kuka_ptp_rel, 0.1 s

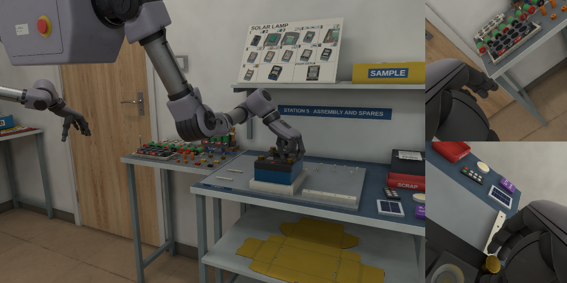R joints 13 15 80 -23 -93 87, 462 -487 129, 0 0 -100, -3 -100 0, 27, tips 14 26 124, 22 68 126, 5 68 125, -12 42 59, -27 39 53. L joints -53 52 136 1 -46 51, 275 360 178, 0 0 -100, -100 0 0, 96, tips 15 12 123, 26 -105 124, 5 -106 125, -16 -106 122, -40 -102 103. Torso joints 569. Base. Camera -596 -771 451, 85 47 -23, 48 -88 -3

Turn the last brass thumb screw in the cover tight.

R: PTP_REL {A1 -3.53, A2 2.36, A3 3.84, A4 4.48, A5 5.58, A6 -7.90}
R: GRIP(27.9)
R: SET_middle({middle_x 0.0, middle_y -1.6, middle_z 0.1})
R: SET_ring({ring_x 0.1, ring_y 0.3, ring_z 1.1})
R: SET_little({little_x -0.4, little_y -0.1, little_z 1.6})
L: PTP_REL {A1 0.04, A2 -0.05, A3 0.00, A4 0.04, A5 -0.02, A6 -0.07}
